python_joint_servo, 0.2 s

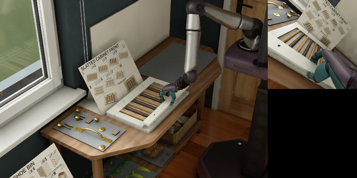R joints -42 67 24 104 69 -54 -28, 361 363 65, 4 0 -100, 100 0 4, 34, tips 15 23 124, 24 72 126, 7 72 125, -10 42 56, -22 41 51. Torso joints 795. Base. Camera -543 1997 1382, 48 -69 -55, -83 -56 -1
arm.servo_j([-0.726, 1.169, 0.426, 1.820, 1.207, -0.935, -0.490])
arm.gripper.move(0.034)
arm.move_thumb(0.015, 0.023, 0.124)
arm.move_index(0.024, 0.072, 0.126)
arm.move_middle(0.007, 0.072, 0.125)
arm.move_ring(-0.010, 0.042, 0.056)
arm.move_little(-0.022, 0.041, 0.051)
torso.move(0.795)
base.move(0.000, 0.000, 0.000)

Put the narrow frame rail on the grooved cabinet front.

arm.servo_j([-0.722, 1.176, 0.430, 1.809, 1.221, -0.924, -0.504])
arm.gripper.move(0.019)
arm.move_thumb(0.018, 0.054, 0.114)
arm.move_index(0.022, 0.055, 0.121)
arm.move_middle(0.005, 0.057, 0.119)
arm.move_ring(-0.011, 0.042, 0.056)
arm.move_little(-0.021, 0.041, 0.051)
